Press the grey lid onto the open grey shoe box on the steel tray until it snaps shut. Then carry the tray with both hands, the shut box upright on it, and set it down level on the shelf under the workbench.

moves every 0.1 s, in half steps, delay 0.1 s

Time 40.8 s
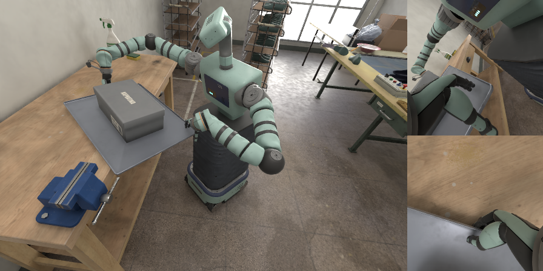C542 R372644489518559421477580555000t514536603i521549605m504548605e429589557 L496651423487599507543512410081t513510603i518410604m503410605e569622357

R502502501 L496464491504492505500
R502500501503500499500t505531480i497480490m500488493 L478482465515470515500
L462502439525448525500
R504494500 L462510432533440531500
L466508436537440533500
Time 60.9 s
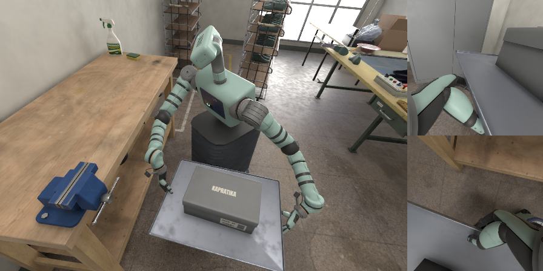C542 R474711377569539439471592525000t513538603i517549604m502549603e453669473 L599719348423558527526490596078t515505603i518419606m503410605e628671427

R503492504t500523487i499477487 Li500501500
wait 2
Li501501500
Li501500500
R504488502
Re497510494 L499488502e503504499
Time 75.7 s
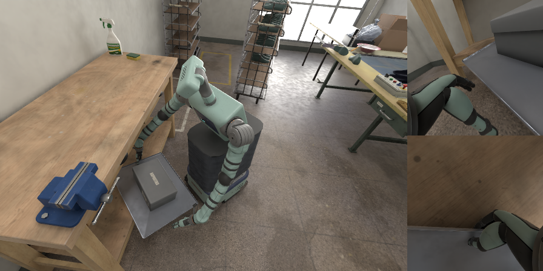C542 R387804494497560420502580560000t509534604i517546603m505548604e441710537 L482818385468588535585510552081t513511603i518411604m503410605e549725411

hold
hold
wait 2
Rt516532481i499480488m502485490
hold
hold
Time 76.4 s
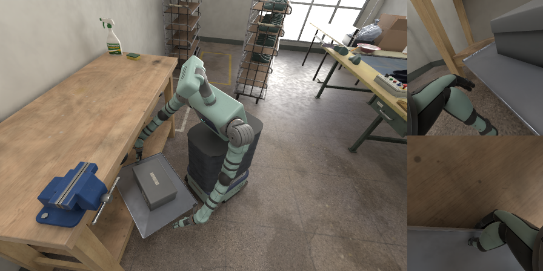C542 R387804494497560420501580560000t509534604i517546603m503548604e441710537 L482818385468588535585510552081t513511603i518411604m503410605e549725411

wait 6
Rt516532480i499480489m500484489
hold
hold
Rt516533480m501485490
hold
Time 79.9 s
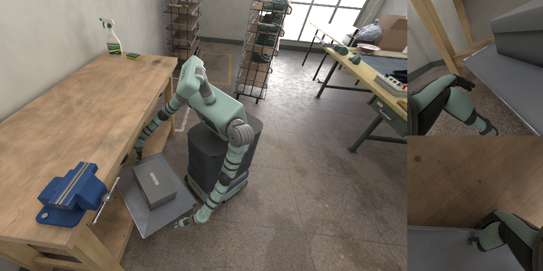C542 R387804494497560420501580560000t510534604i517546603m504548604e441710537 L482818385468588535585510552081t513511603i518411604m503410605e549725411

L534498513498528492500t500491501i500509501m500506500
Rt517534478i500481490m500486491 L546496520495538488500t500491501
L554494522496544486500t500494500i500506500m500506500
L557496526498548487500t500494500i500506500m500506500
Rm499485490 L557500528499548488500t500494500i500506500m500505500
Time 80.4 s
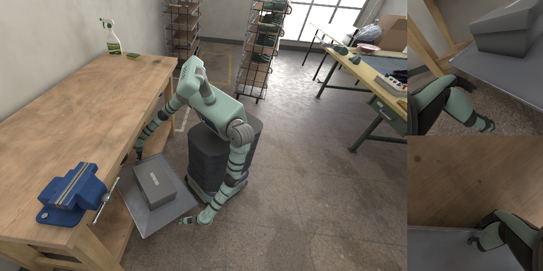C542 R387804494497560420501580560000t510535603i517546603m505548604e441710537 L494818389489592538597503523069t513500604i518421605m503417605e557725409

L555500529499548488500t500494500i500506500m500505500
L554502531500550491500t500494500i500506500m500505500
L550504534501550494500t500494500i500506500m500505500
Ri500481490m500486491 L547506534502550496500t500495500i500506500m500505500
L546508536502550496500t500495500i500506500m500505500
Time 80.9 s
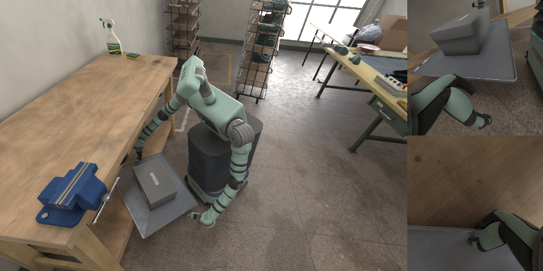C542 R387804494497560420501580560000t510535603i517546603m504548604e441710537 L509819398514592536597495476052t513492604i518430605m504425605e562724405

L546510536502550496500t500495500i500505500m500505500
L545512538503550499500t500496500i500505500m500505500
Rt517534477m501487492 L542514541503548504500t500496500i500505500m500505500
L538516543503548504500t500497500i500504500m500505500
L533514545501544503500t500496500i500504500m500505500
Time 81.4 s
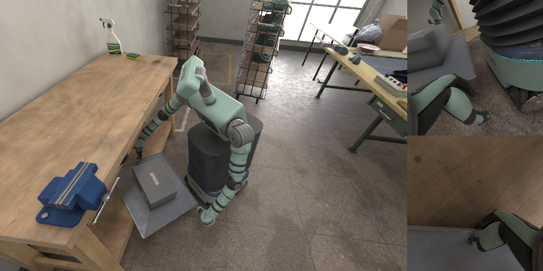C542 R387804494497560420501580560000t510535603i517546603m503548604e441710537 L523824408529592527575496434039t513486604i517438605m504432605e559724404

L503508554499526502500t500496500i500504500m500505500
L474504561t500496500i500504500m500505500
L462502563500502500500t500496500i500504500m500505500
L460502562t500496500i500504500m500504500
L463498548t500496500i500504500m500504500
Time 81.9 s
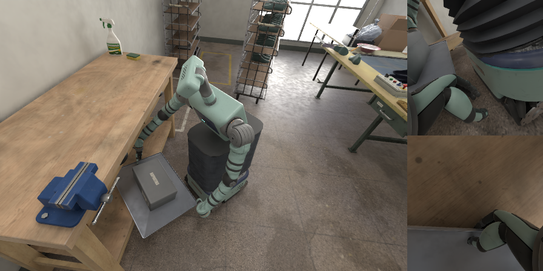C542 R387804494497559420501580559000t511535603i517546604m503548604e441710537 L520826424533592522562496422027t513481604i517443605m504440605e554725410

L467496532t500496500i500504500m500504500
L474494520t500496500i500504500m499504500
L479494509t500496500i500504500m499504500
L486494501t500496500i500504500m499504500
Lt500496500i500504500m500504500
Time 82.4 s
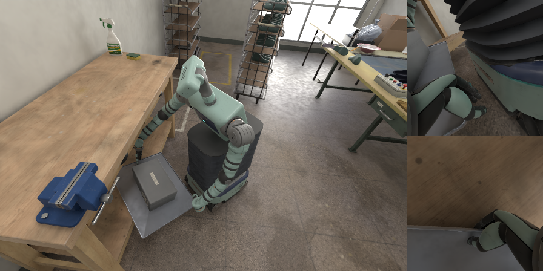C542 R387803494497560420501580560000t511535603i517546603m503548604e441709537 L513826431532592521562496422015t513476604i517449605m504447605e548725414

Lt500496500i500505500m500504500
Lt500495500i500505500m500504501
Lt500495500i500505500m499504500
R503504504 Lt499495500i500505500m499505500
L498498495500496500500t499495500m500506500
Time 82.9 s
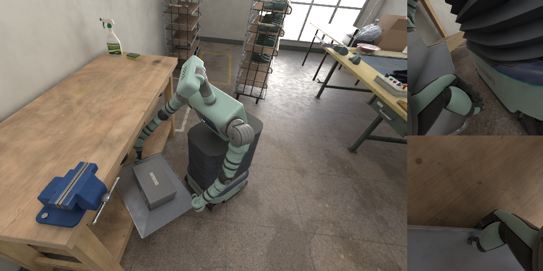C542 R387803494497560420501580560000t511535603i517546603m503548604e441709537 L512826431532592521562496422003t513469605i517455606m504453605e548725414

R503504506504502497500 L494500490501494503500t500495500m500505500
R506504510 L489496483502492505500t500498499i500503499m500501499
R510504512503504499500 L483492477503488506500t501490497i500507498m500503498
R510504515 L476488469502486510500t502482492i499513494m500506497
R511502517503506499500 L471486464502484513500t501490496i499507497m500502499
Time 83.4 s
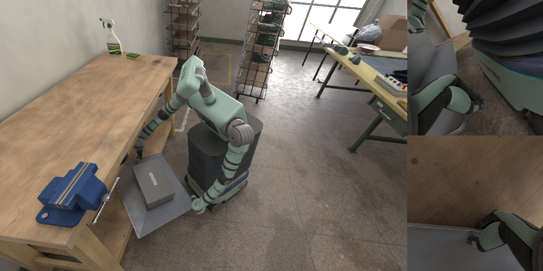C542 R388804496496559419502581559000t512535603i517546604m503548604e441709538 L509826428527593525567501426000t512465604i518458605m504458604e547725412

R510500519504510497500e513506509 L469486461501480514500t501496499i500502499m500500501
R506500519503512499500 L465486459499478515500t502497499i502501500
R506502519503516499500 L464486458497478514500i501502499
R504500514501518498500 L463488460495480513500i500502499m500500499
R505500516503518499500 L462488461492478514500
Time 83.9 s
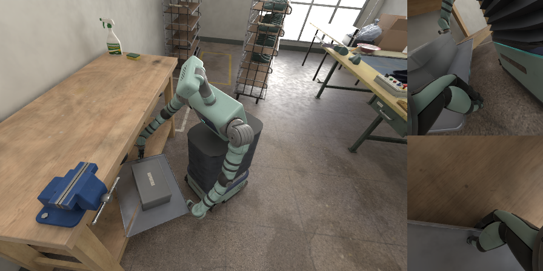C542 R389803500488558420508581558000t513535603i517546604m503548604e445710542 L499823417509596527579510439000t512465604i518459605m504459605e548725409

R505504516503520499500 L459490462492478511500
R507504517501520498500 L457490461491478509500
R508504515501520498500 L456488463490476506500
R509504516501520498500 L453488466489476503500
R507502517501520498500 L453488468490476502500t501496499
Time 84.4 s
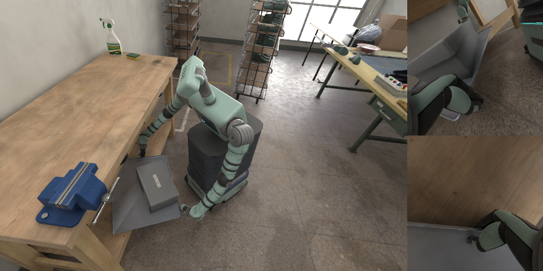C542 R389804504474556421517583554000t513535603i517547604m503548604e448711546 L487821406495598519589513456000t511466604i518460605m504459604e547725409

R506502519503520499500 L453488470490476502500
R506500519503522499500 L452488472491476500500i501500500
R507500522501522498500 L451488476492476498500t501497498i501499500
R505500521500520500500 L453490482492474498500
R504500522500520500500 L456490485495474497500i500499500
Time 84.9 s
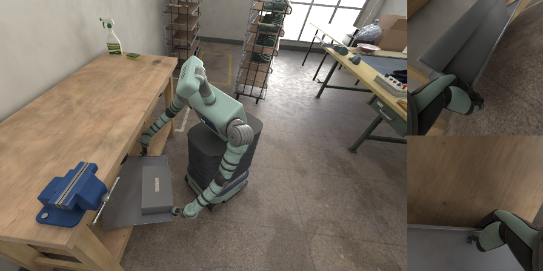C542 R389804508460554426526584548000t513535603i517547604m503548604e453712549 L473818398492599510597510476000t512466604i519460605m504459604e542724409

R505498525501520498500 L458490489496476495500
R505498525503518499500 L461490493497478496500
R503498524502516501500t514533479i499481490m501486491 L467492498497480496500
R500500521500514500500 L475492500499482497500
R501500519500510500500i499480490m501485490 L483492502499486497500
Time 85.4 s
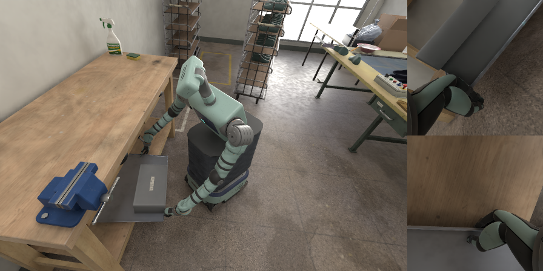C542 R390804514449552432532585542000t514536603i518548604m505548604e457712552 L462817396494600505600506498000t512467604i518460605m504459604e535722410

R501500514503508499500i498479489m498483488 L489494503498492499500
Rt509530480 L495496502500496500500
Rt509530481m501486491 L497496501
Lt500497499
R504500502498502499500
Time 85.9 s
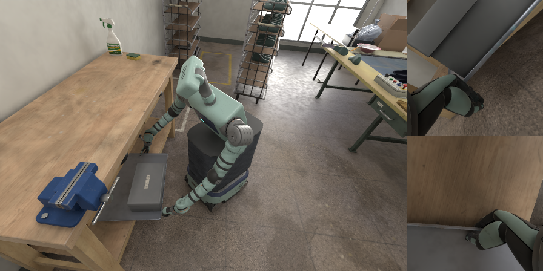C542 R390804516446553434533585541000t518537603i517548604m504548604e458712553 L460817396494600505600506503000t511467603i518460605m504458604e532722411

Rt508530481m500484489
hold
hold
Rt507530481i499479489m501485490 L511488501t501498500i501498501m500499501
L520478501t500508502i502487503m499489503e549516510
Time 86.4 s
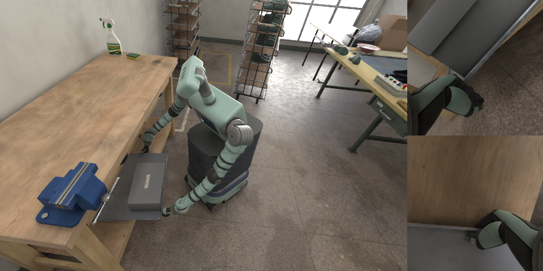C542 R389804517446553434533585541000t518537603i517548604m502548604e458712553 L460816397494600505600506503000t511467603i518460605m504458604e532721411

L528468499502496501500t500526502i503470504m499477503e561518517
Rt506529481 L532464495504490502500t500536501i501461501m500468501e562514520
L529466484507482504500t501530499i500470499e552508509
L523470478513474505500i497483497m501483498e538506500
L513466480519470508500i498491497m500490498e532504499
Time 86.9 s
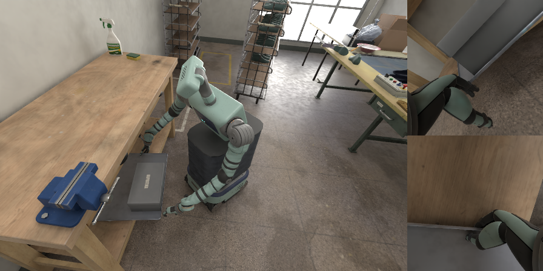C542 R389804516446553434533585541000t518537603i518548604m503548604e458712553 L467809394492599508599507514060t512499605i520426608m503427607e548726416

Rt505529482 L506460485519472510500i499494498m500494499e530502500
L495454493521476511500t500501500i500495498e526500494
L486446501524478515500t501499500i500497498e524500490
L478444507526478514500i500497498e518500487
L470442509526480514500i500497498e509498482
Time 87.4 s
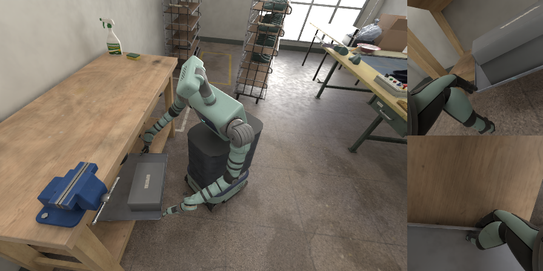C542 R389804516446553434533585541000t517537603i518548604m503548604e458712553 L465796392478594525591511540069t512502604i518423607m504420605e557726415

Rt504528483m501485489 L466440509527482512500i500497498e502498483
L462442507528482511500i500496498e493498483
L461448504528480508500i500496498e486498484
L463452501527478505500i500496498e483498484
L470462497521482502500i500497498e485498485
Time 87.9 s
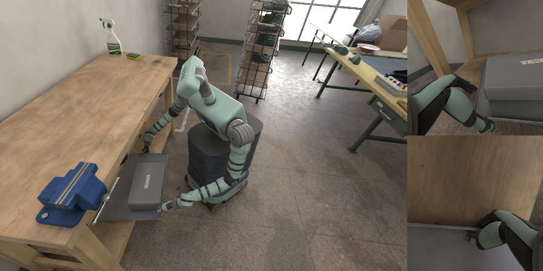C542 R390804516446553434534585541000t517537603i518548604m504548604e458712553 L455781394463582543581505559068t513502604i518423607m504420605e557726412

L480476496515488501500i500497498e487498486
L490486497508492502500i500497498e492498489
Rt503528483m500484488 Li500496498
L500496500500500500500i500496498
Li500496498
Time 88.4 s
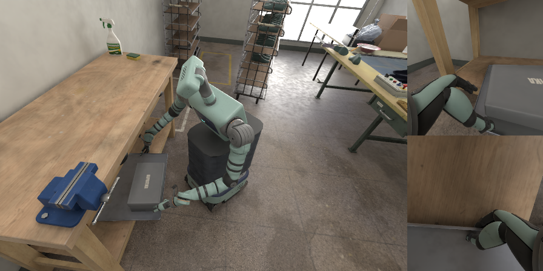C542 R390804516446553434534585540000t517537603i518548604m504548604e458712553 L451776394459578547575500566068t513502604i517423607m504420605e555725409

Li500496498
Rt502528483 Li500496498
Li500496498
Li500497498
L501498503i500497498
Li501497498
Rt501527484m500483488 Li501496498
Li501496498
Li500496498
Li500496498
L494504506t500493500i500495498m500505500
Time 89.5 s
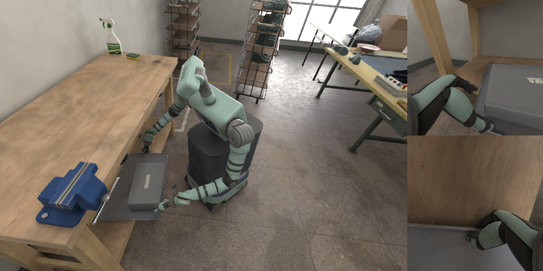C542 R390804516446553434534585540000t516537603i518548604m504548604e458712553 L451777394459578547575500566068t513502604i518423607m504420605e555725409

L482518517503498499500t500488500i500501498m500511500e478498490
L477522522504498497500t500487500i500502498m500512500e472496485
L481516519t500488500m500512500e475496487
L484506517t500495500i500505499m500510500e482496491
R502500501500500500500t500527485 L490502510t500501500i500510500m500505500e486498497
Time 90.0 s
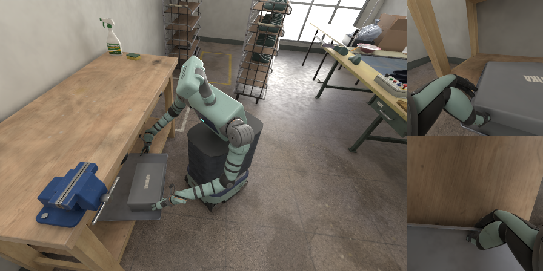C542 R390804516446553434534585541000t516537603i518548604m504548604e458712553 L446781399459577548575498566047t513488604i518425606m504433605e550725407

L494498506i500511500m500504500
Lt500497500i500498500m500500499
Lt500492499i500498499m500501499
Lt501488499i500499500m500502499
Li500503500
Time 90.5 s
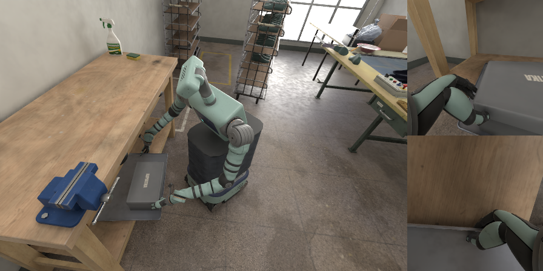C542 R389804516446553435534585541000t516537603i518548604m504548604e458712553 L445781400459577548575498567039t513485604i518429605m504437605e549725408

Lt501490499i500506500m500505500
Rt499528484i499480490 Lt500496499i500504499
Lt499500500
Lt499501501i500502500m500502501
Lm500499500
Lt500505501i500504501m500496501
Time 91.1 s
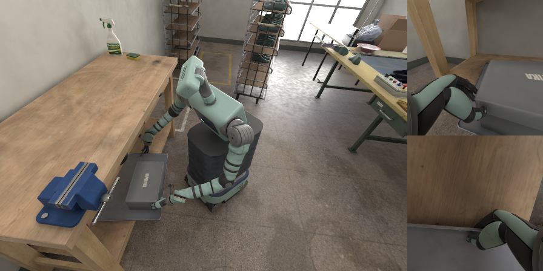C542 R389804516446553435534585541000t515537603i517548604m503548604e458712553 L445781400459577548575498566027t513478604i517434605m504443605e549725408

L499498497503500495500t500510500i500498500m500490500
L493500492506502485500t500515500i500492500m500486500e476492473
L492502489508502477500t500518500i500486500m500483500e468488467
L498502492506500472500t500519500i500483500m500482500e466488475
Rt499527484 L499502497505500469500t500519499i500484499m500481500e466486475
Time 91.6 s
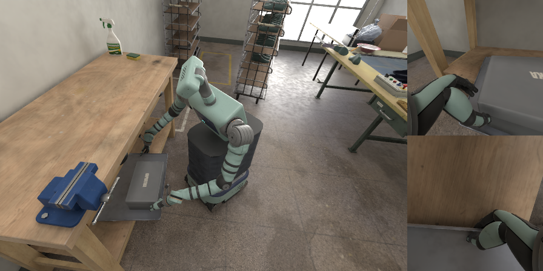C542 R389804516446553435534585541000t515537603i517548604m503548604e458712553 L444782398470580552574485565055t513494605i517426606m504426605e545723404

L498502499505498469500
L497500501504496471500i500493499e460486485
L497500505503496474500e460482481
L497500505499494477500
L499500506495492479500e470490497
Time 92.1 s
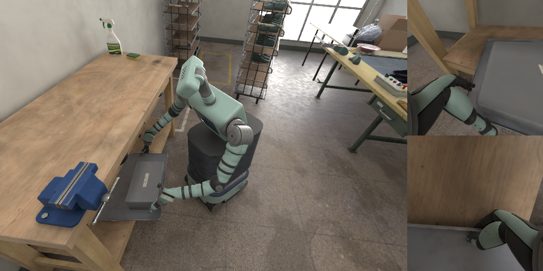C542 R389804516446553435534585541000t515537603i517548604m503548604e458712553 L444784399491583554565464567081t513510603i518412604m504411605e536720399

Rt498527484m501483487 L500498509494490486500e479492493
L500496509491488491500e488494498
L502494510489486494500e494500506
L502492513489484499500e502502505
L504494514489480503500e507506508
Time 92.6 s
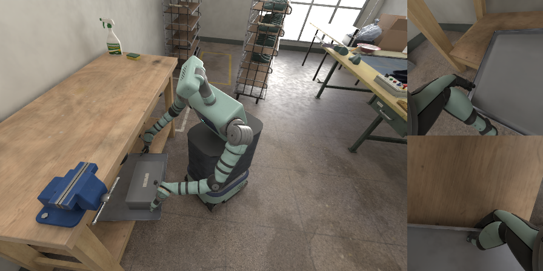C542 R389804516446553435534585541000t514537603i517548604m503548604e458712553 L444784401494588547552463577081t513510603i517413605m504410605e532718399

L504494514486480509500e511510517
L503492515485480510500
Rt497526485 L503490515486480513500
L503490515488480514500
L502490517490482515500
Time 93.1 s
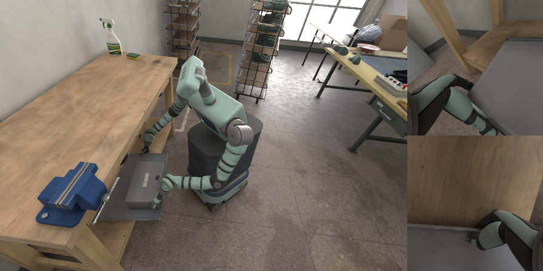C542 R389804516446553435534585541000t514537603i517548604m503548604e458712553 L444783404478592533538477589081t513510603i517413605m504410605e536721404

L500494516492488511500
L496496512495494504500
L492498511
L490498510
L485498510501500503500
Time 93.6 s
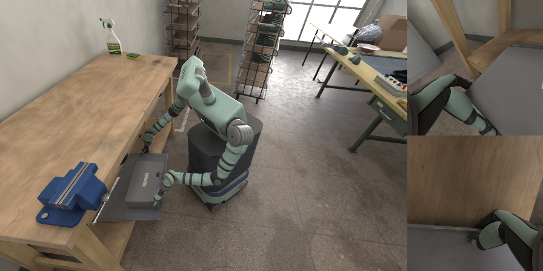C542 R389804516446553435534585541000t514537603i517548604m503548604e458712553 L442782408469592526532484593081t512510603i517413605m504410605e537723410

L477496513502500505500i500498499
L472496514502498505500
L466496518503498506500
L462496520502498508500t501500500i501497499e460486503
L461496522502498508500i501496499
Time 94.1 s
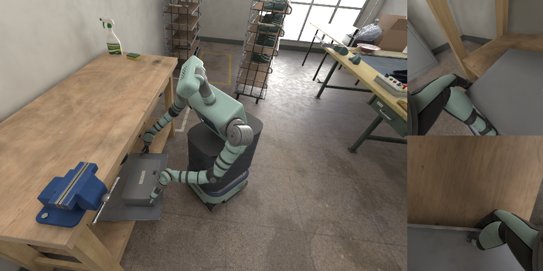C542 R389804516446553435534585541000t514537603i517548604m503548604e458712553 L434782412465589528532484593081t512511603i517414605m504410605e531721413

L459496521502498508500
L460496519502498508500i500498499
L462496520503498506500e454476501
L466496521502498505500e453474495
L472496514502498505500e458474498
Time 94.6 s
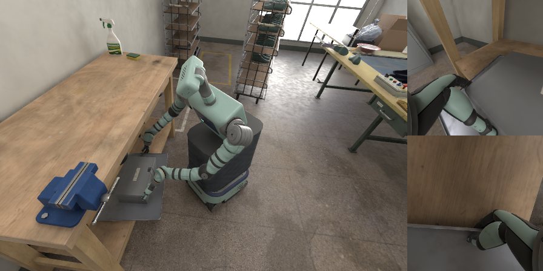C542 R389804516446553435534585541000t514537603i517548604m503548604e458712553 L423782418458586529531484594081t512510603i518410604m504410605e519716415

L476496512502498505500e464476503
L481496510e470480505
L487496507501500503500e478486502
L494496503t501500500e486490501
Le493494501
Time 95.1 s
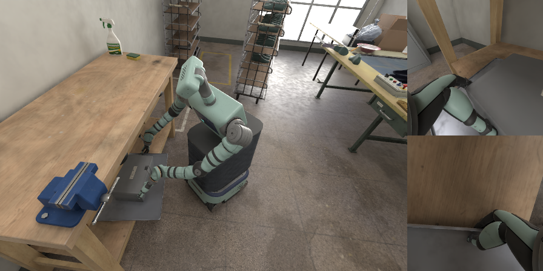C542 R389804516446553435534585541000t514537603i517548604m503548604e458712553 L417782421455584529531484594081t512511603i518410604m504410605e511711415

hold
Rt496526485
hold
hold
hold
hold
L503496499
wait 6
Rt499526486
Rt500524487m501484490
R503498499504500497500t499512495i500490496m501492495 L506494497
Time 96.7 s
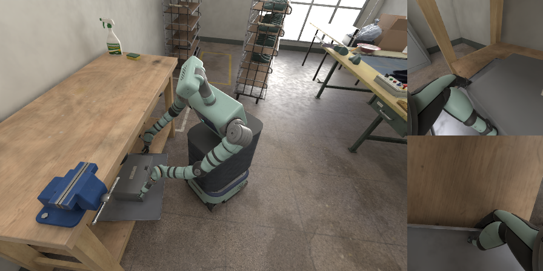C542 R389804516446553435534585541000t512537603i517548604m503548604e458712553 L417781421455584529531484594081t513511603i518410604m504410605e511711415

R501494498508502493500t500501500i500501500m500501500 L515492490
R499492497511504492500t500499500 L530490478
R497490496512504490500t499499500i500501500m499502500 L547484466
R497488496512502490500t499498499i500500499m500502499 L561480458500502500500
R497488496512502490500t500497499i500500499m500503499 L573480453498502499500e578524451
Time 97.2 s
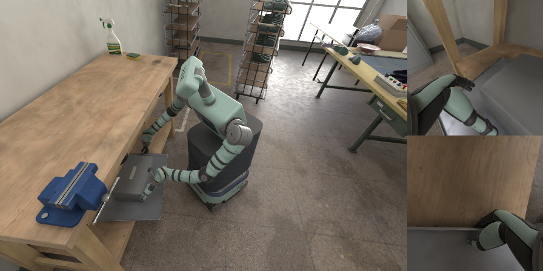C542 R389804516449562441541579546005t512535604i517553605m503551605e455711553 L425779415455584529531484594081t513511603i518410604m504410605e520716409

R497486496512504490500t500486500i500507499m500508499 L580480452498502499500
R496486498512504490500t501481501i500514500m500515499 L583478451498504499500
R499488497512502490500t501482501i500517499m501517499 L585478450498504499500
R498488499513504489500i500514499m501514499 L587480451497504496500e582498453
R500492504509504491500i500506500m501510500 L589482452497504496500e580488452
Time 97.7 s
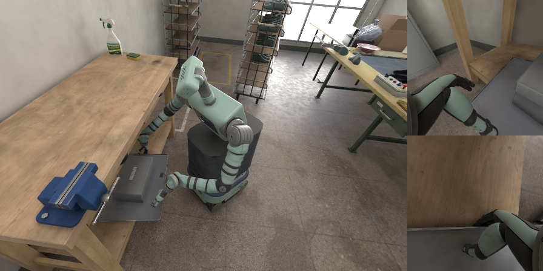C542 R388802516453572449549569553039t512517604i517569605m504568604e450709551 L447774401457586529534485593081t513511603i518410604m504410605e544721397

R501494512i500500501 L589484452497504496500e583482456
R501496519i501498501m500501500 L592482452497504496500e583476456
R501496523t500499501i501497501m500499501 L591482453497506496500e583470456
R500496525m500499501 L585484455496506495500e575466461
R500496525i500497500m500498501 L578486460e566462465
